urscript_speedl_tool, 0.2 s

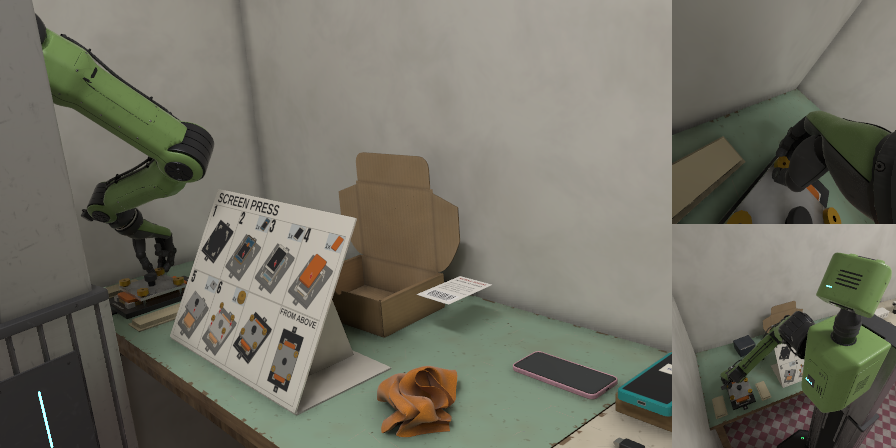R -467 477 1533, 1 100 5, 56 -5 82, 16, tips 17 33 123, 23 62 125, 6 65 125, -10 42 58. Base. Camera 528, -3 26 97, 99 10 0

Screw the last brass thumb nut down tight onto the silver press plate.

speedl(in_tool([0.005, 0.000, 0.000, -0.12, -0.10, 2.09]), a=5)
rq_move(251)
set_thumb([-0.006, -0.024, 0.010])
set_index([0.004, 0.006, 0.006])
set_middle([0.002, 0.012, 0.007])
set_ring([0.000, 0.004, -0.005])
set_base([0.000, 0.000, 0.00])
